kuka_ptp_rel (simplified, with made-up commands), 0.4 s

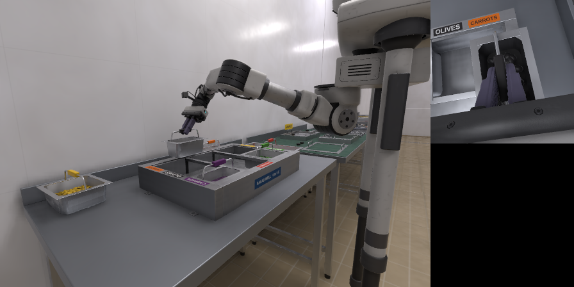R joints -44 112 94 95 102 110 -125, 792 100 204, 12 65 -75, 99 -17 1, 14. Torso joints 630. Base. Camera 201 824 312, 51 -84 -17, -86 -52 -2

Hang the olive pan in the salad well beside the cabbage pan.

PTP_REL {A1 -16.36, A2 1.60, A3 -4.69, A4 15.85, A5 -1.10, A6 -2.03, A7 -0.83}
GRIP(0.0)
